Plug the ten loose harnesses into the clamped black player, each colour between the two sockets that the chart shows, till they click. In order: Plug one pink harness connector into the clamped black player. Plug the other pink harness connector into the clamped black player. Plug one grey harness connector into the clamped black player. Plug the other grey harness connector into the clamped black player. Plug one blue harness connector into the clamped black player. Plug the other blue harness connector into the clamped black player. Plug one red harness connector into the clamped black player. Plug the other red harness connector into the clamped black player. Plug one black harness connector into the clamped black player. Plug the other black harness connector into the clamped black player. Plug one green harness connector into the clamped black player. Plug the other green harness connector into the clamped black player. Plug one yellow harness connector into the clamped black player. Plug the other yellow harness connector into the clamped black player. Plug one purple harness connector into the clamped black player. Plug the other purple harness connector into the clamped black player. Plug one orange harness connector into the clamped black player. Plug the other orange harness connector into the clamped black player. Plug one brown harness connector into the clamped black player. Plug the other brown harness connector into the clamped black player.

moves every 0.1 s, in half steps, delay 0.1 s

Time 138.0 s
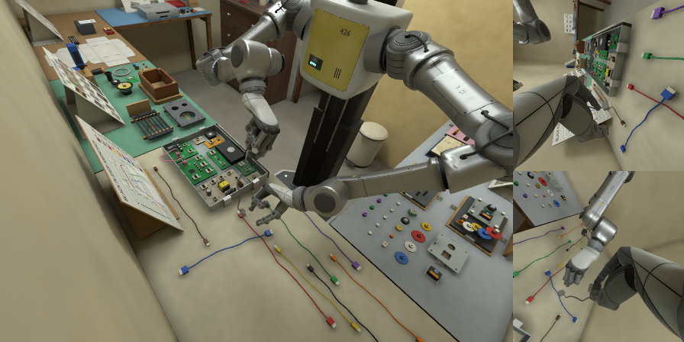C548 R505609363470591471570500428005t516535633i518564635m507548567r489547560e468600465 L511653342437572471542500409021t514475634i516423636m507453580r489457571e623565330

Rt498539481
Rt498539481
Rt498539480
Rt498539480
Rt498539481
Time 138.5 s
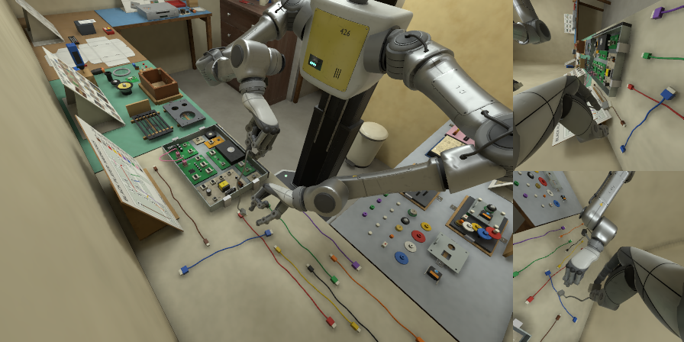C548 R505609363470591471570500428005t516535633i518564635m507548567r489547560e468600465 L511653342437572471542500409021t514475634i516423636m507453580r489457571e623565330

Rt498538481
Rt498538481
Rt498539481
Rt498539481
Rt498539481
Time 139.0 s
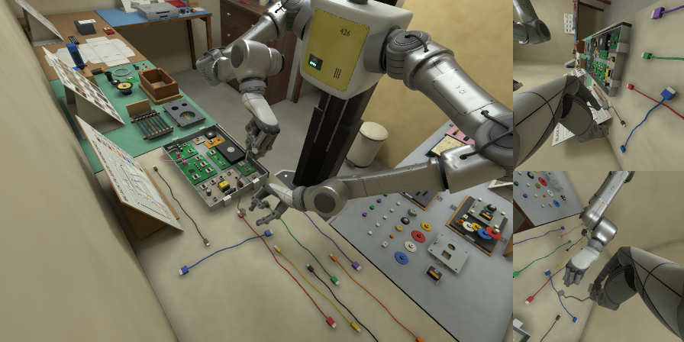C548 R505609363470591471570500428005t516535633i518564635m507548567r489547560e468600465 L511653342437572471542500409021t514475634i516423636m507453580r489457571e623565330

Rt498539481
Rt498539481
Rt498539481
Rt498539481
Rt498539480
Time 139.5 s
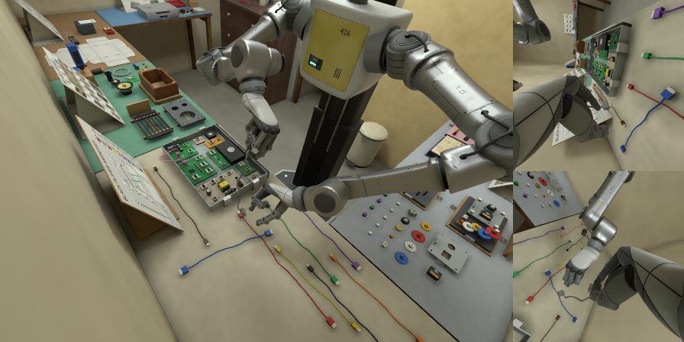C548 R505609363470591471570500428005t516535633i518564635m507548567r489547560e468600465 L511653342437572471542500409021t514475634i516423636m507453580r489457571e623565330

Rt498539480
Rt498538481
Rt498538481
Rt498538481
Rt498539481
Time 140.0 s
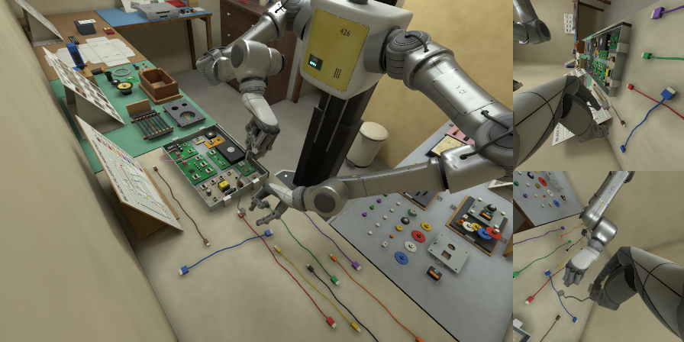C548 R505609363470591471570500428005t516535633i518564635m507548567r489547560e468600465 L511653342437572471542500409021t514475634i516423636m507453580r489457571e623565330

Rt498539481
Rt498539481
Rt498539481
Rt498539481
Rt498539481
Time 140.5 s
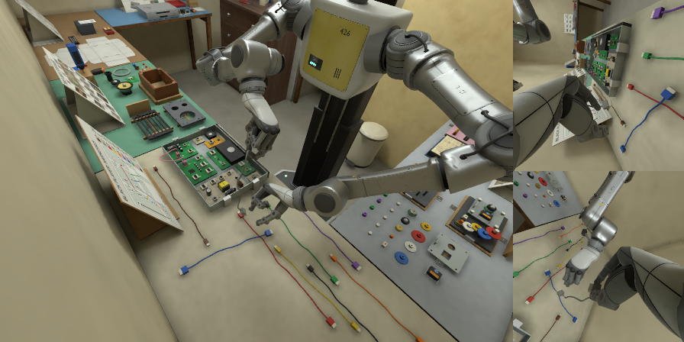C548 R505609363470591471570500428005t516535633i518564635m507548567r489547560e468600465 L511653342437572471542500409021t514475634i516423636m507453580r489457571e623565330

Rt498539481
Rt498539480
Rt498539480
Rt498538481
Rt498538481
Rt497538481
Rt497539481
Rt497539481
Rt497539481
Rt497539481
Rt497539481
Rt497539481
Rt497539481
Rt497539481
Rt497539480
Rt497539480
Rt497539481
Rt497538481
Rt497538481
Rt497538481
Rt497539481
Rt497539481
Rt497539481
Rt497539481
Rt497539481
Rt497539480
Rt497539480
Rt497538481
Rt497538481
Rt497538481
Rt497539481
Rt497539481
Rt497539481
Rt497538481
Rt497538481
Rt497539481
Rt497539481
Rt497539481
Rt497538480
Rt497538480
Rt497538481
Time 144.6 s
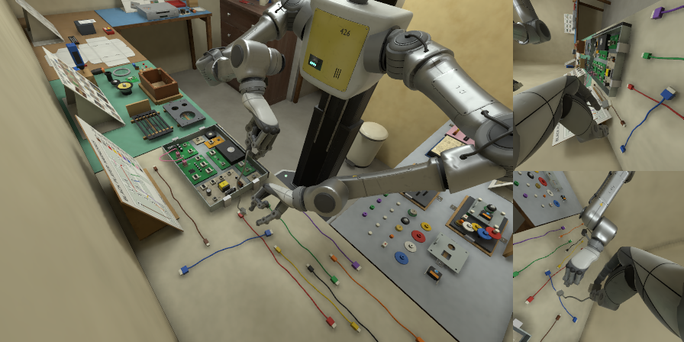C548 R505609363470591471570500428005t516535633i518564635m507548567r489547560e468600465 L511653342437572471542500409021t514475634i516423636m507453580r489457571e623565330

Rt497538481
Rt497538481
Rt497538481
Rt497538481
Rt497538481
Rt497538481
Rt497538481
Rt497538481
Rt497538481
Rt497538481
Rt497538481
Rt497538481
Rt497538481
Rt497538481
Rt497538481
Rt497538481
Rt497538481
Rt497538481
Rt497538481
Rt497538481
Rt497538481
Rt497538481
Rt497538481
Rt497538481
Rt497538481
Rt497538481
Rt497538481
Rt497538481
Rt497538481
Rt497538481
Rt497538481
Rt497538481
Rt497538481
Rt497538481
Rt497538481
Rt497538481
Rt497538481
Rt497538481
Rt497538481
Rt497538481
Rt497538481
Rt497538481
Rt496538481
Rt496538481
Rt496538481
Rt496538481
Rt496538481
Rt496538481
Rt496538481
Rt496538481
Rt496538482
Rt496538482
Rt496538481
Rt496538481
Rt496538482
Rt496538482
Rt496538482
Rt496538482
Rt496538481i506463479
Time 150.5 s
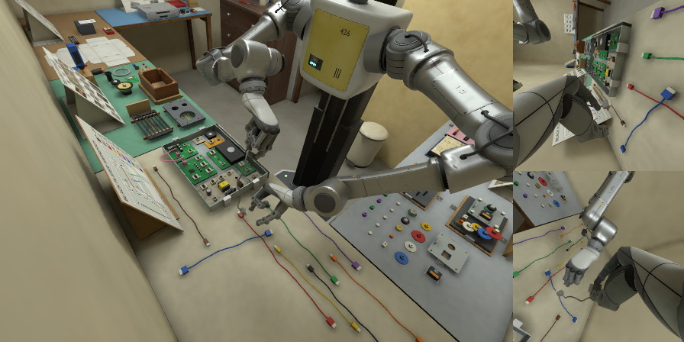C548 R505609363470591471570500428005t516535633i518564635m507548567r489547560e468600465 L511653342437572471542500409021t514475634i516423636m507453580r489457571e623565330

Rt496538481
Rt496538481
Rt496538481
Rt496538481
Rt496538481
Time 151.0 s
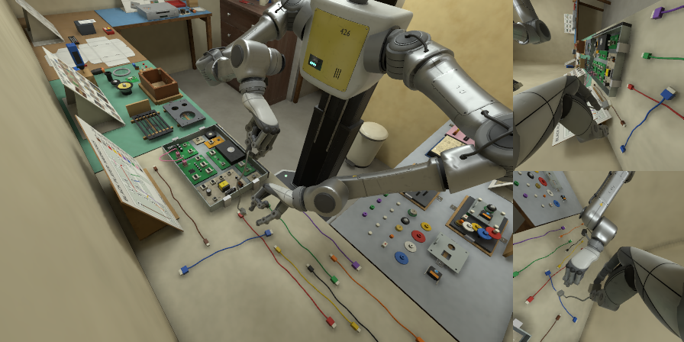C548 R505609363470591471570500428005t516535633i519564635m507548567r489547560e468600465 L511653342437572471542500409021t514475634i516423636m507453580r489457571e623565330

Rt496538481
Rt496538481
Rt496538481
Rt497538481
Rt497538481
Rt497538481
Rt497538482
Rt497538482
Rt497538481
Rt497538481
Rt497538482
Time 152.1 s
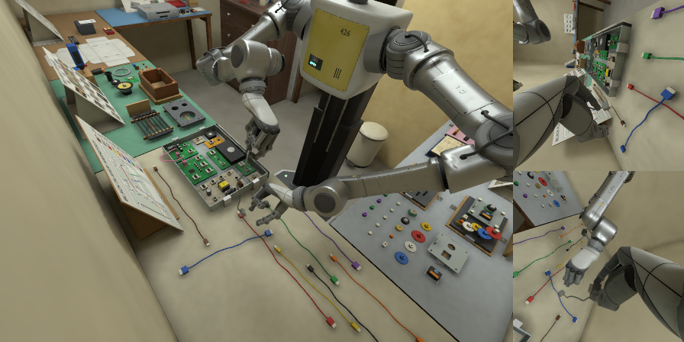C548 R505609363470591471570500428005t516535633i519564635m507548567r489547560e468600465 L511653342437572471542500409021t514475634i516423636m507453580r489457571e623565330

Rt497538482
Rt497538482
Rt497538482
Rt497538482
Rt497538482
Rt497538482
Rt497538482
Rt497538482
Rt497538482
Rt497538482
Rt497538482
Rt497538482
Rt498538482
Rt498538482
Rt498538482
Rt498538482
Rt498538482
Rt498538482
Rt498538482
Rt498538482
Rt498538482
Rt498538482
Rt498538482
Rt498538482
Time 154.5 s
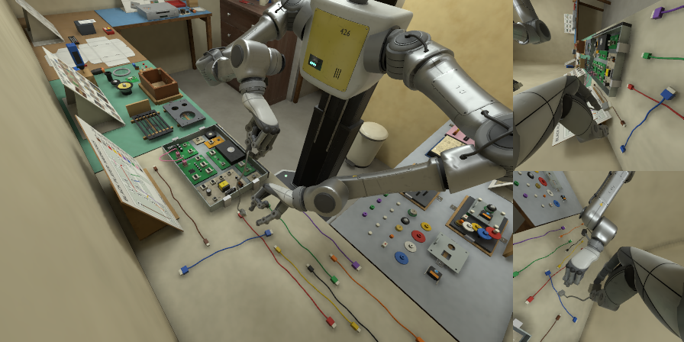C548 R505609363470591471570500428005t516535633i519564635m507548567r489547560e468600465 L511653342437572471542500409021t514475634i516423636m507453580r489457571e623565330

Rt498538482
Rt498538482
Rt498538482
Rt498538482
Rt498538482
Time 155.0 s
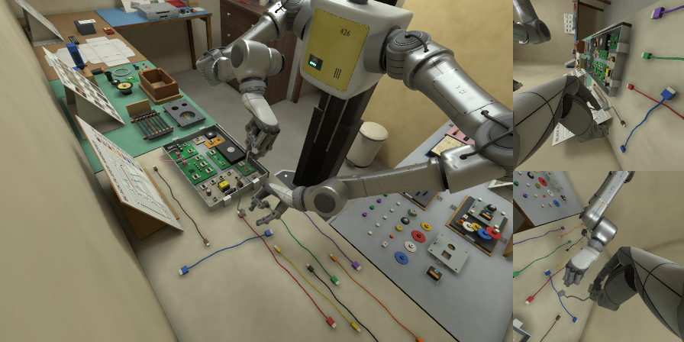C548 R505609363470591471570500428005t516535633i519564635m507548567r489547560e468600465 L511653342437572471542500409021t514475634i516423636m507453580r489457571e623565330

Rt498538482
Rt499538482
Rt499538482
Rt499538482
Rt499538482
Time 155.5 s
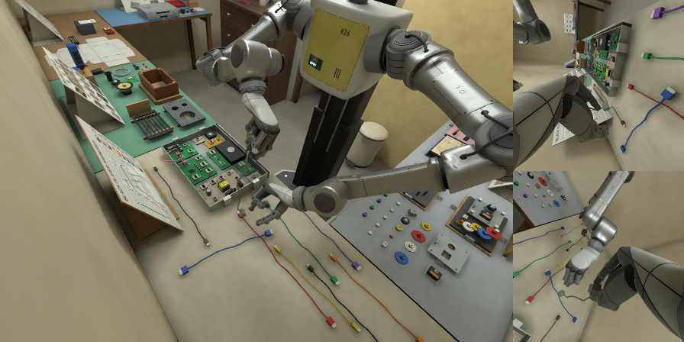C548 R505609363470591471570500428005t516535633i519564635m507548567r489547560e468600465 L511653342437572471542500409021t514475634i516423636m507453580r489457571e623565330

Rt499538482
Rt499538482
Rt499538482
Rt499538482
Rt499538482
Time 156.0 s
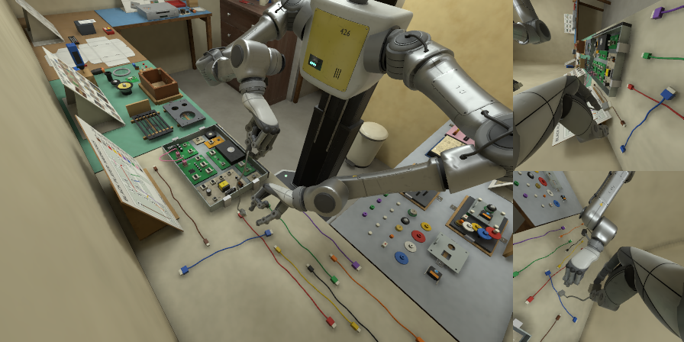C548 R505609363470591471570500428005t516535633i519564635m507548567r489547560e468600465 L511653342437572471542500409021t514475634i516423636m507453580r489457571e623565330

Rt499538482
Rt499538482
Rt499538482
Rt499538482
Rt499538482
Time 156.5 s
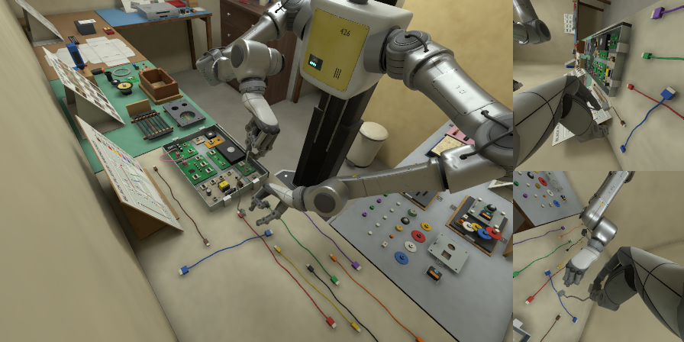C548 R505609363470591471570500428005t516535633i519564635m507548567r489547560e468600465 L511653342437572471542500409021t514475634i516423636m507453580r489457571e623565330

Rt499538482
Rt499538482
Rt499538482
Rt499538482
Rt500538482
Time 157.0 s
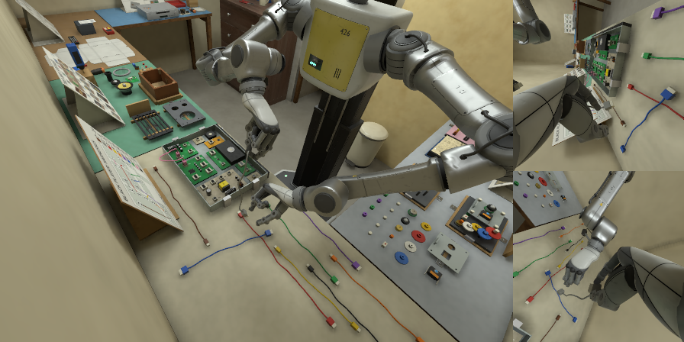C548 R505609363470591471570500428005t516535633i519564635m507548567r489547560e468600465 L511653342437572471542500409021t514475634i516423636m507453580r489457571e623565330

Rt500538482
Rt500538482
Rt500538482
Rt500538482
Rt500538482
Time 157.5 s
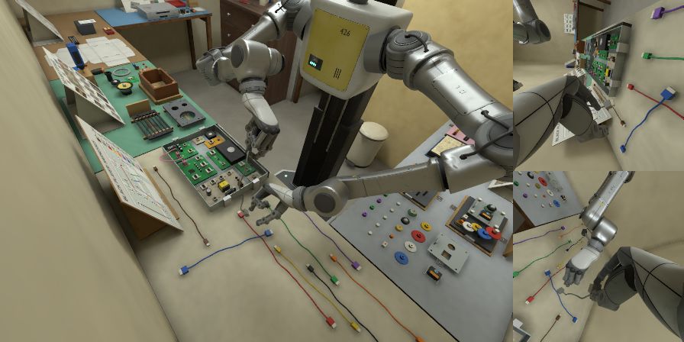C548 R505609363470591471570500428005t516535633i519564635m507548567r489547560e468600465 L511653342437572471542500409021t514475634i516423636m507453580r489457571e623565330

Rt500538482
Rt500538482
Rt500538482
Rt500538482
Rt500538482
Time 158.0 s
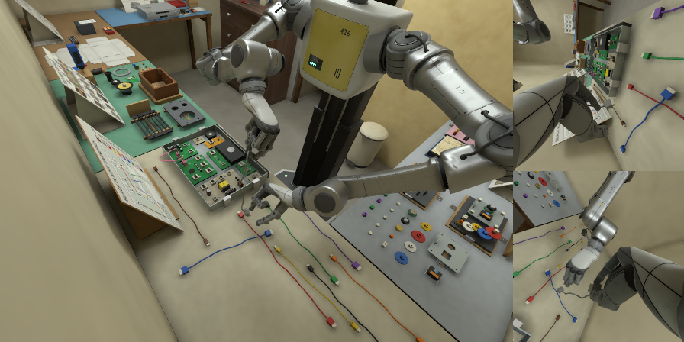C548 R505609363470591471570500428005t516535633i519564635m507548567r489547560e468600465 L511653342437572471542500409021t514475634i516423636m507453580r489457571e623565330

Rt500538482
Rt500538482
Rt500538482
Rt500538482
Rt500538482
Rt500538482
Rt500538482
Rt501538482i506463479
Rt501538482
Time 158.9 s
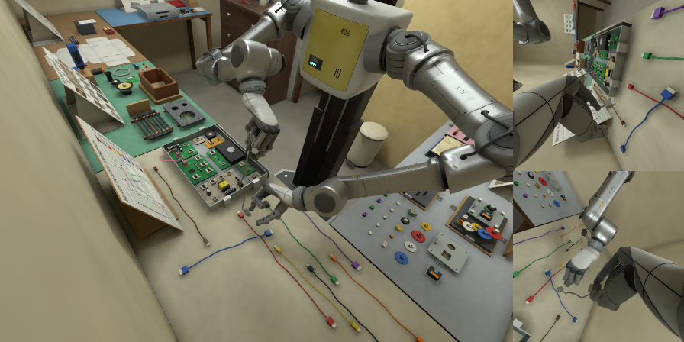C548 R505609363470591471570500428005t516535633i519564635m507548567r489547560e468600465 L511653342437572471542500409021t514475634i516423636m507453580r489457571e623565330

Rt500538482
Rt501538482
Rt500538482
Rt500538482
Rt500538482
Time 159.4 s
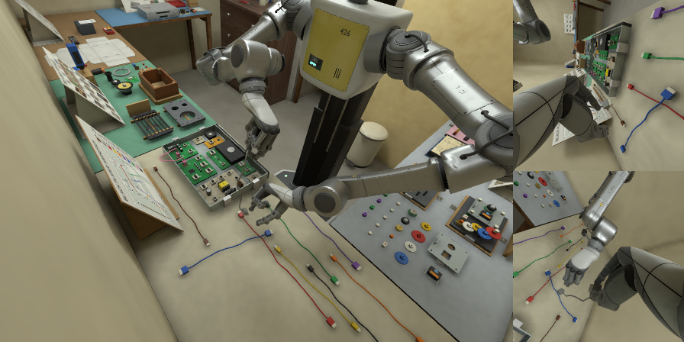C548 R505609363470591471570500428005t516535633i517564635m507548567r489547560e468600465 L511653342437572471542500409021t514475634i516423636m507453580r489457571e623565330

Rt500538482
Rt500538482
Rt500538482
Rt500538482
Rt500538482
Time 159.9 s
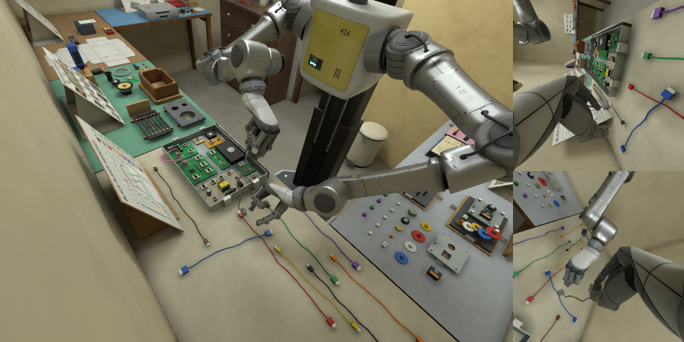C548 R505609363470591471570500428005t516535633i517564635m507548567r489547560e468600465 L511653342437572471542500409021t514475634i516423636m507453580r489457571e623565330

Rt500538482
Rt500538482
Rt500538482
Rt500538482
Rt500538482
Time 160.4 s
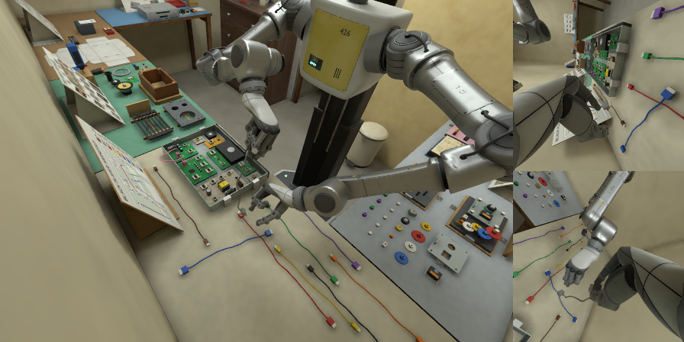C548 R505609363470591471570500428005t516535633i517564635m507548567r489547560e468600465 L511653342437572471542500409021t514475634i516423636m507453580r489457571e623565330

Rt500538482
Rt500538482
Rt500538482
Rt500538482
Rt500538482
